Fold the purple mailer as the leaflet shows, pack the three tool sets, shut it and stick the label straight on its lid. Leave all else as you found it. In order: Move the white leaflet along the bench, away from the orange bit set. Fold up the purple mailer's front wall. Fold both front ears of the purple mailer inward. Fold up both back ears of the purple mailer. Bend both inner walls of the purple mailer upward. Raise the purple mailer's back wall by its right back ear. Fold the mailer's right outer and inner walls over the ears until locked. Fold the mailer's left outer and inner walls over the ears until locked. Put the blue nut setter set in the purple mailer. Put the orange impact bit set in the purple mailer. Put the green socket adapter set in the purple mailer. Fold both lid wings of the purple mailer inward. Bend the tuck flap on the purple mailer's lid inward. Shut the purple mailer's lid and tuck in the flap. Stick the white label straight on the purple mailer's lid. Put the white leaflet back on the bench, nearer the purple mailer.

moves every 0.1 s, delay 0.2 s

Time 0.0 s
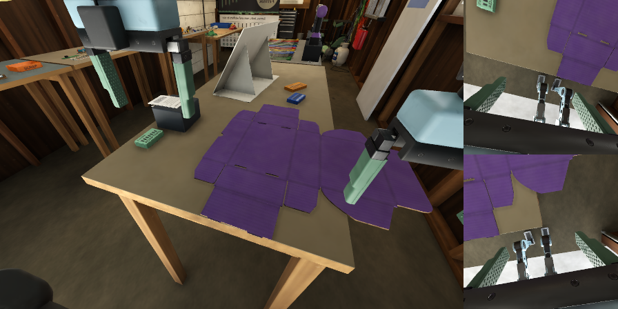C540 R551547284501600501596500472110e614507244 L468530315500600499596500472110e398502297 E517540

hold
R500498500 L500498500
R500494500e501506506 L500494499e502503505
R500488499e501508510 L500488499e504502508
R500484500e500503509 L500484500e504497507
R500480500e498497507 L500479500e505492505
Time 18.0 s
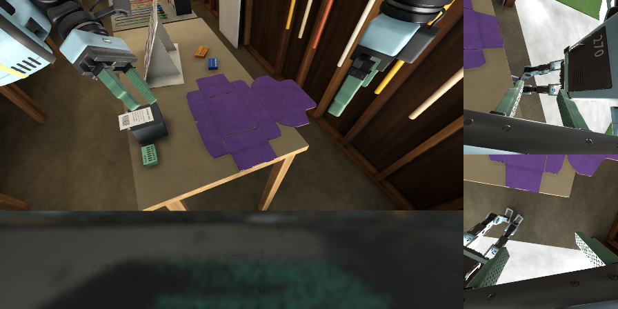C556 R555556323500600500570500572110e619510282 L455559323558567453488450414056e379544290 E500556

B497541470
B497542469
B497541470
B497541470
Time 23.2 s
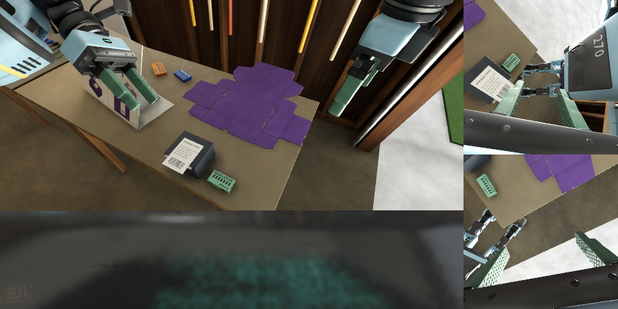C556 R555556323500600500570500572110e620510282 L455559323558567453488450414056e380544289 E500556

B516529486
B516530485
B516532485
B517533484
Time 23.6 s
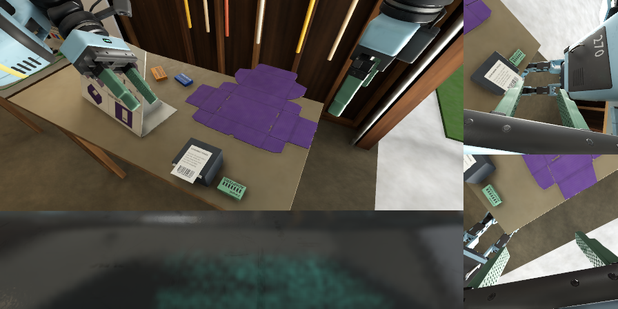C556 R555556323500600500570500572110e620510282 L455559323558567453488450414056e380544288 E500556

B518534483
B518535483
B519536483
B520537482
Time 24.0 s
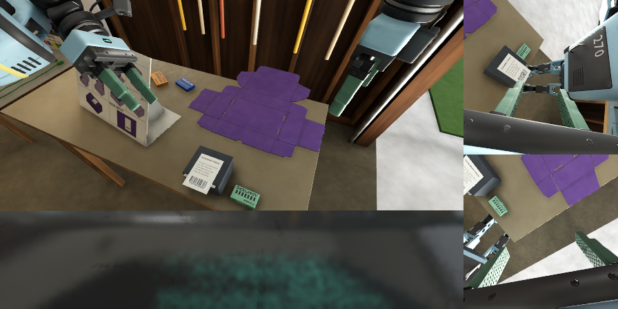C556 R555556323500600500570500572110e620510282 L455559323558567453488450414056e380544288 E500556

B520538481
B520539481
B520539481
B521540481
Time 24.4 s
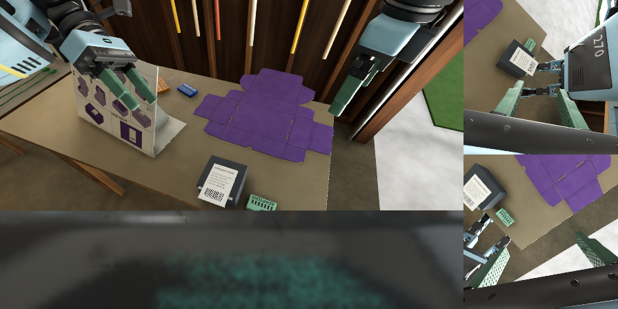C556 R555556323500600500570500572110e620510282 L455559323558567453488450414056e381544288 E500556

B521540481
B521541480
B521540480
B522541480
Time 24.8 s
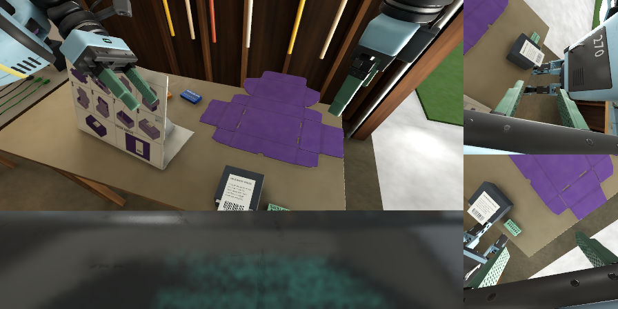C556 R555556323500600500570500572110e619510282 L455559323558567453488450414056e379544290 E500556

B522541480
B522541480
B521540481
B521540481
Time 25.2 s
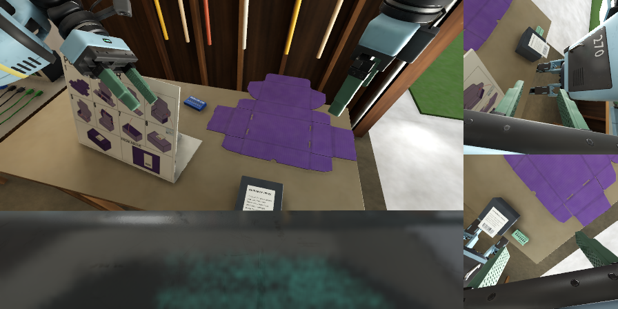C556 R555556323500600500570500572110e619510282 L455559323558567453488450414056e379544290 E500556

B521539481
B521539480
B520539481
B519538482
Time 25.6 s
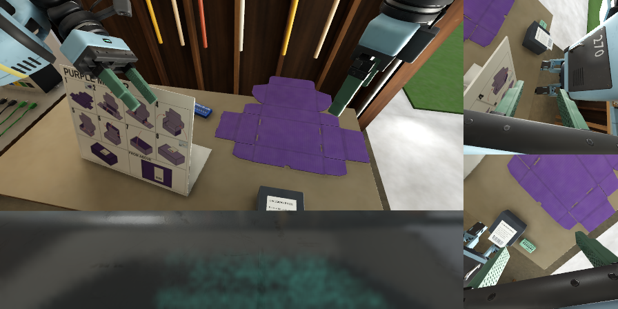C556 R555556323500600500570500572110e620510282 L455559323558567453488450414056e381544288 E500556

B519537482
B519536482
B519535483
B518534484
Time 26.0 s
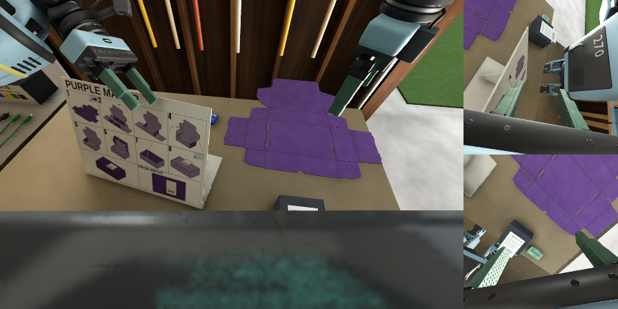C556 R555556323500600500570500572110e620510282 L455559323558567453488450414056e381544288 E500556

B517533484
B517532484
B516530485
B515529486
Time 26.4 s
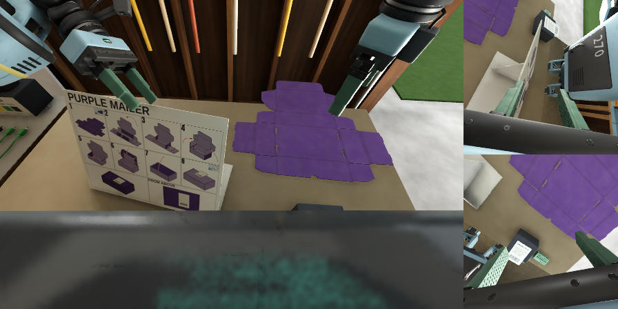C556 R555556323500600500570500572110e620510282 L455559323558566453488450414056e380544288 E500556

B514528487
B513526488
B513524488
B512522489
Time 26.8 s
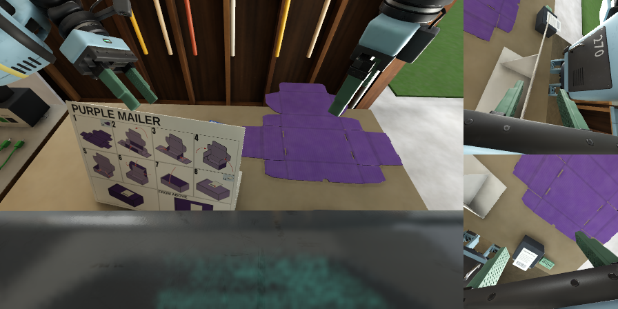C556 R555556323500600500570500572110e619510282 L455559323558566453488450414056e379544290 E500556

B511521490
B509519491
B508517491
B508515492
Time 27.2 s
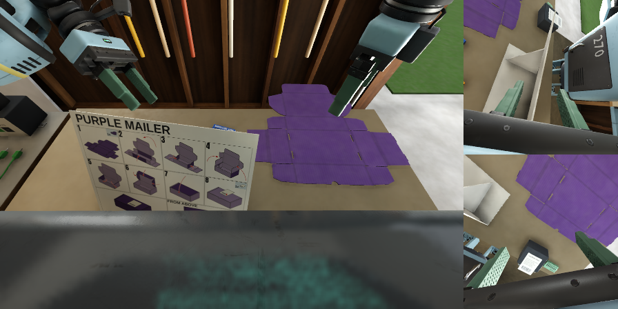C556 R555556323500600500570500572110e620510282 L455559323558566453488450414056e380544289 E500556

B507514494
B506511495
B505509496
B504507496
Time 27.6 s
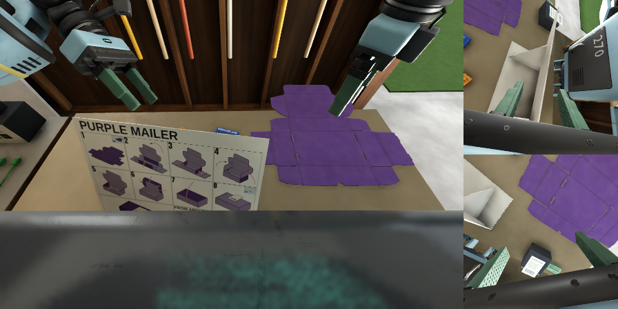C556 R555556323500600500570500572110e619510282 L455559323558566453488450414056e379544289 E500556

B502505497
B501503499
hold
hold
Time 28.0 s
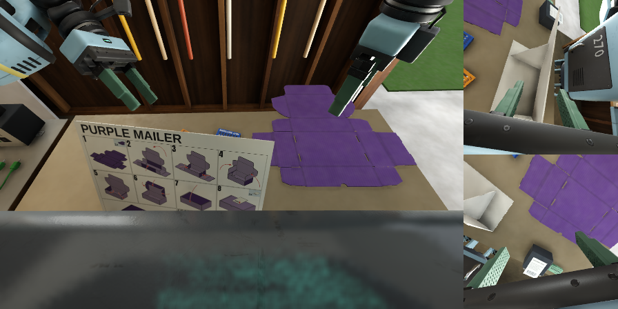C556 R555556323500600500570500572110e619510282 L455559323558566453488450414056e379544290 E500556

hold
L514507488
L528515476501499500500
L532518472502499499500
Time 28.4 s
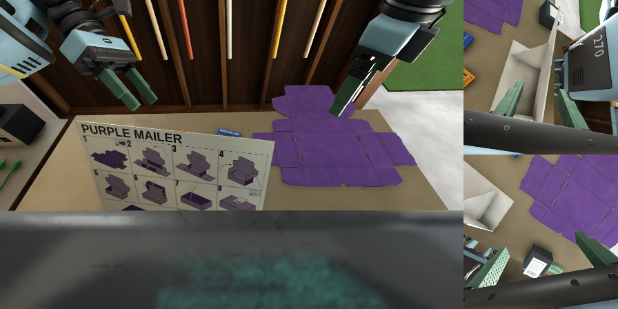C556 R555556323500600500570500572110e619510282 L455559323558567453488450414056e379544290 E500556

L528517475
L523517480
L519518485e501505501
L516518488
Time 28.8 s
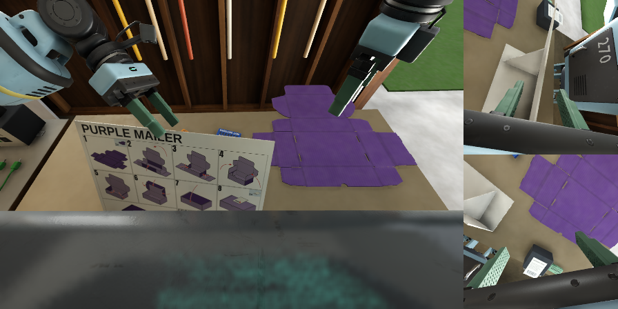C556 R555556323500600500570500572110e619510282 L467566313559567455488452413056e378548289 E500556

L514517489
L509510493
L503504497
hold
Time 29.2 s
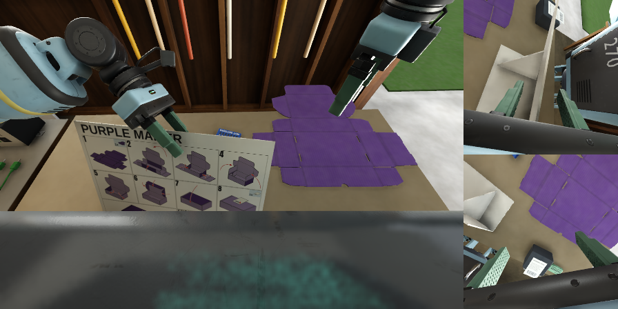C556 R555556323500600500570500572110e619510282 L474574307559567455489451413056e379551289 E500556

hold
L500500501500500500460
L500500501500500500460
L500500500500500500460
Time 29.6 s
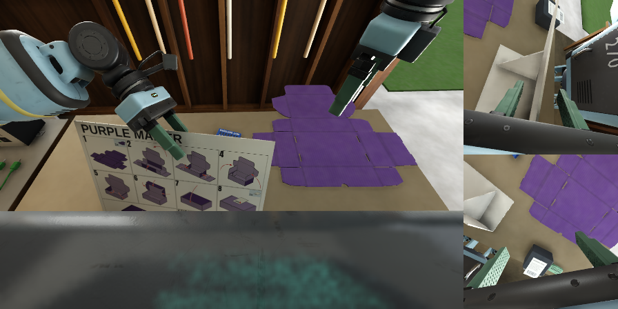C556 R555556323500600500570500572110e619510282 L475575306559567455489451413056e379551289 E500556

L500500500500500500465
hold
hold
hold
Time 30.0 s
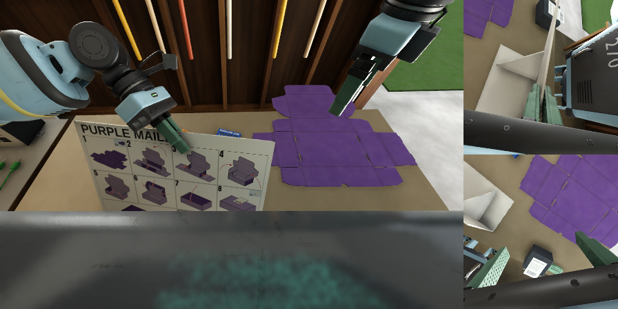C556 R555556323500600500570500572110e619510282 L475575306559567454489451413004e379551289 E500556

hold
L500486500
L497472500502498500500
L484470500501493500500
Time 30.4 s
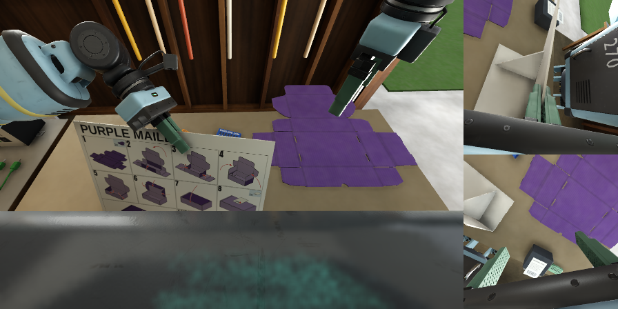C556 R555556323500600500570500572110e619510282 L475575306559566454488450414003e380552289 E500556

L468478500499487500500
L454488501499482500500e461491455
L446495501500479500500e459491444
L445499501500478500500e463493439
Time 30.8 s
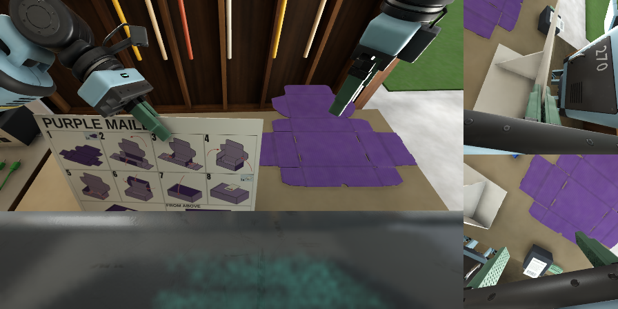C556 R555556323500600500570500572110e619510282 L466564306564567463501452412003e373547284 E500556

L444500501499478500500e470493438
L444499501499479500500
L444500501499479500500
L443501500499478501500
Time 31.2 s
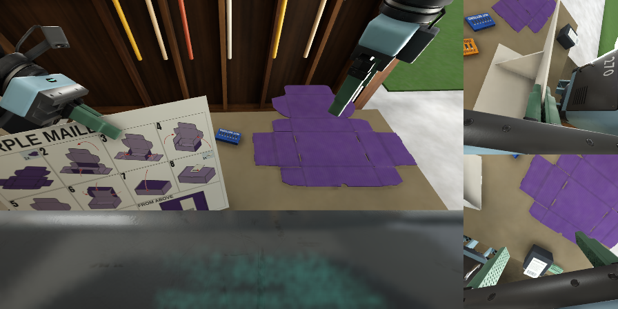C556 R555556323500600500570500572110e619510282 L442564307573567487529452417003e358544258 E500556

L443500500500478501500
L447503500500480500500
L455508501499482500500e500494462
L472514501499489501500
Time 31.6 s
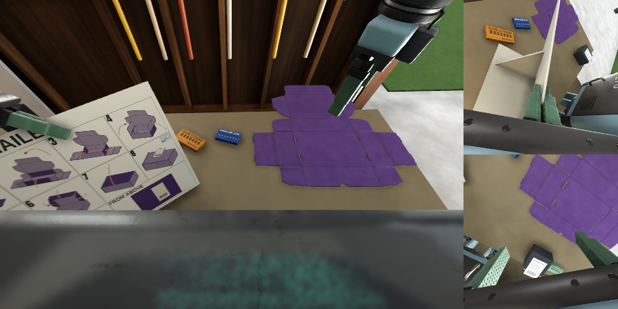C556 R555556323500600500570500572110e619510282 L418564308574567511554452431003e352539233 E500556

L488518500
L498521500
L500519500
L500512499
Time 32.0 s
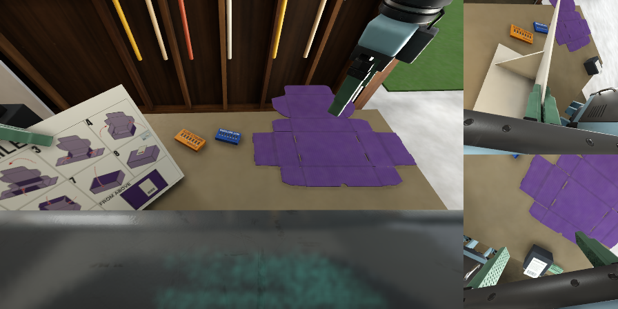C556 R555556323500600500570500572110e619510282 L408569308571567521563452438003e353537221 E500556

hold
hold
hold
L501501500500500500537
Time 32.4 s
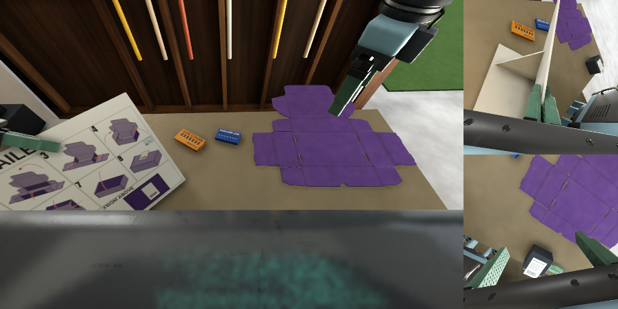C556 R555556323500600500570500572110e619510282 L408575308572567520562451439003e353538222 E500556

hold
hold
L500500500
hold
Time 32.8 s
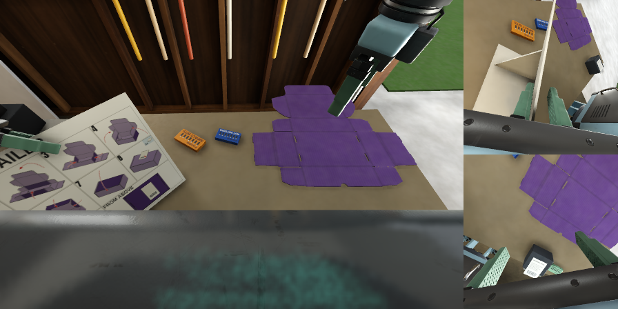C556 R555556323500600500570500572110e619510282 L408575308572567520562451439031e353538222 E500556

hold
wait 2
L483484495
L469469492501501501500
L482466499504507504500
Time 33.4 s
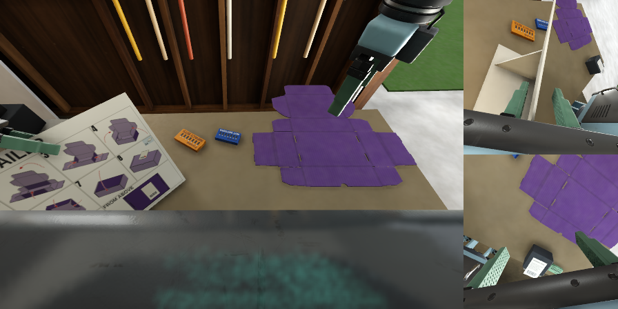C556 R555556323500600500570500572110e619510282 L408574307572567519562451439040e353538222 E500556

L508473511507515506500
L530481522509520508500
L543488526511522510500
L549491527512523511500
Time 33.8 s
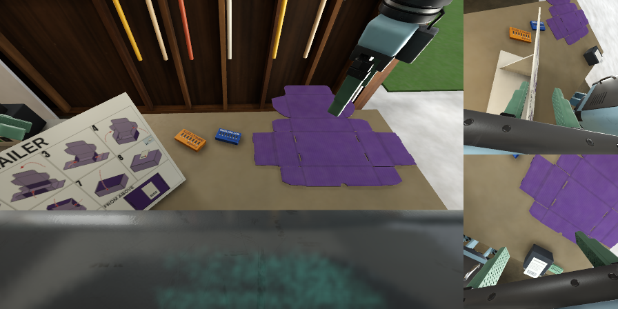C556 R555556324500600500570500572110e619510282 L404561309570570515556460427040e353538224 E500556

L549492526511523510500
L548492526511522510500
L548491527512522510500e525498564
L548491528512522510500e531494562
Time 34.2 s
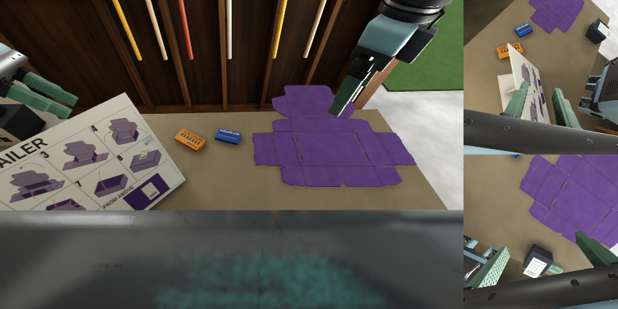C556 R555556323500600500570500572110e619510282 L421558319563578506535479409040e355541251 E500556

L545492526511521510500e533492555
L528495516507513506500
L509499505
hold
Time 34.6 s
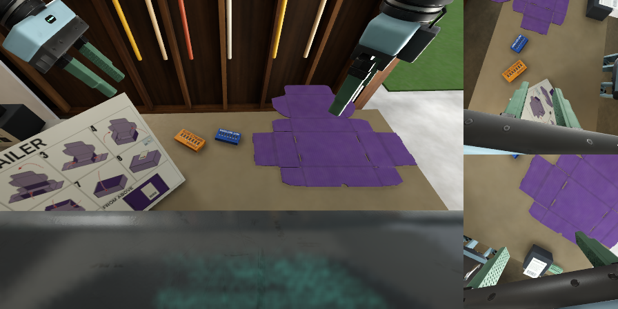C556 R555556323500600500570500572110e619510282 L443554331550586500502499400040e367539276 E500556

L498500499
L500501500500500500500
hold
B500499500
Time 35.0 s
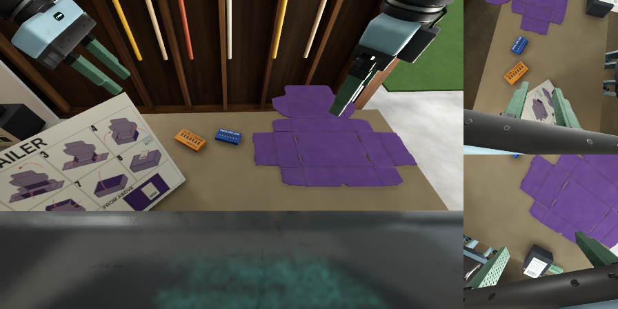C556 R555556323500600500570500572110e619510282 L444553331550587501501500400040e370539279 E500556

B500496500
B501491500
B501485500
B501480500
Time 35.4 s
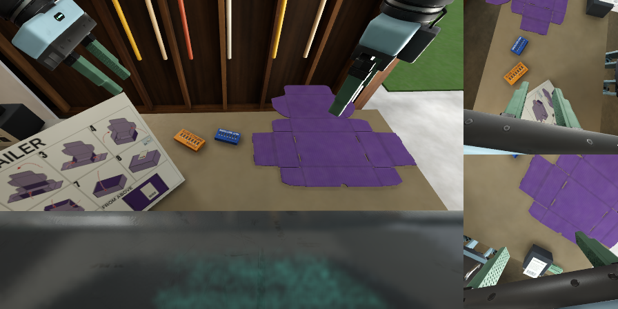C556 R555556323500600500570500572110e619510282 L444554331550587501501500400040e370539279 E500556

B501476500
B501472500
B501469500
B502466500
